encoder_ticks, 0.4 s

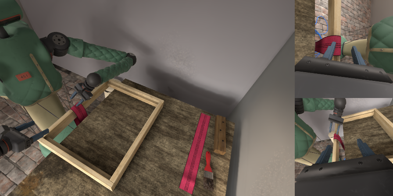R joints 49 65 -40 128 -48 63 -51, 548 -167 265, -19 90 -40, 98 21 0, 80. L joints 50 55 -56 142 -73 74 -3, 398 82 123, -39 -59 -71, -89 2 46, 50. Torso joints 616. Camera 1128 -186 890, -37 57 -73, 79 61 7
2609,2782,1592,3508,1507,2760,1470,80,2622,2673,1414,3668,1219,2894,2010,50,616

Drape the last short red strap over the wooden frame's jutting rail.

2609,2782,1592,3508,1507,2760,1470,80,2682,2693,1471,3622,1297,2932,2021,80,616
